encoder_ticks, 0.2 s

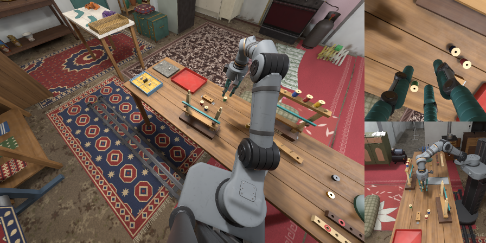R joints 6 -21 46 65 -22 81 -56, 661 100 238, -1 2 -100, -73 69 2, 39. Torso joints 836. Base. Camera 5 192 854, 49 16 -86, 32 -95 0
2121,1814,2574,2792,1796,2973,1409,39,836,0,0,2048

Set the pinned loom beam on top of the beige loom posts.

2121,1814,2573,2793,1795,2973,1410,39,836,18,39,1971
